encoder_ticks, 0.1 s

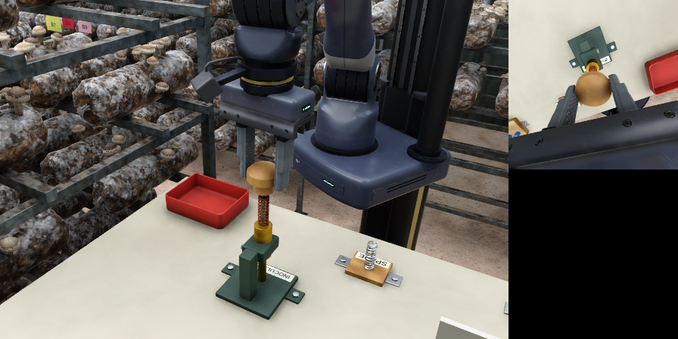R joints -36 39 55 0 85 -166, 500 316 192, 0 -1 -100, 37 -93 1, 45. Torso joints 478. Camera 789 758 492, -46 -74 -49, -85 52 1
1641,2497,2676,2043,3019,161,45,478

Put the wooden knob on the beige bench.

1641,2497,2676,2043,3019,150,35,478
